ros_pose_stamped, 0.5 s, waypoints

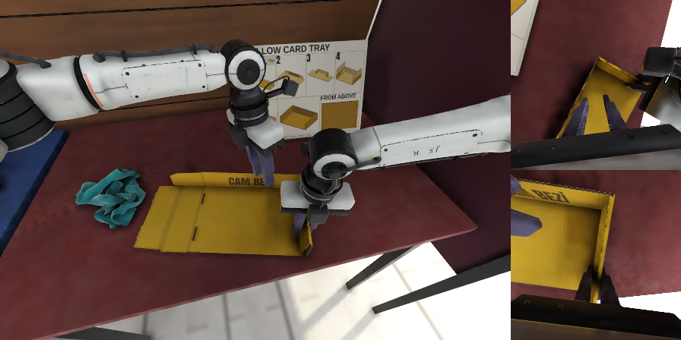R 372 -114 17, 0 0 -100, -4 -100 0, 15. L 472 -20 106, -3 -16 -99, -82 -55 12, 35. Base. Head 0 49. Camera 148 0 494, 66 0 -75, 0 -100 0
right_pose: {position: {x: 0.3724, y: -0.1144, z: 0.0169}, orientation: {x: 1.000, y: -0.021, z: 0.001, w: 0.000}}
right_gripper: {position: 0.0150}
left_pose: {position: {x: 0.4720, y: -0.0202, z: 0.1057}, orientation: {x: 0.881, y: -0.466, z: 0.023, w: 0.078}}
left_gripper: {position: 0.0354}
base: {forward: 0.0000, left: 0.0000, turn_left: 0.000}
head: {pan: -0.001, tilt: 0.850}

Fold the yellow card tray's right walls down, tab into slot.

right_pose: {position: {x: 0.3724, y: -0.1143, z: 0.0168}, orientation: {x: 1.000, y: -0.021, z: 0.001, w: -0.001}}
right_gripper: {position: 0.0129}
left_pose: {position: {x: 0.4704, y: -0.0940, z: 0.1042}, orientation: {x: 0.981, y: -0.150, z: 0.011, w: 0.123}}
left_gripper: {position: 0.0004}
head: {pan: -0.002, tilt: 0.848}
